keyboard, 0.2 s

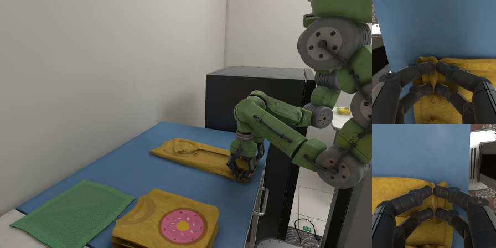R 275 474 827, 1 100 0, 86 0 -50, 0, tips 19 -9 143, 18 7 142, -18 8 143, -18 -8 143. L 206 473 712, 0 100 0, -87 0 50, 0, tips 18 9 143, 18 -7 143, -18 -8 143, -18 8 143. Base. Camera 488, 0 35 94, 100 1 0

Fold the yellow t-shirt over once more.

R> a2 thumb 0 5 -3 index 0 -6 -5 middle 0 -5 -5 ring 0 5 -5 L> a1 w1 thumb 0 -7 -5 index 0 9 -7 middle 0 9 -8 ring 0 -10 -8
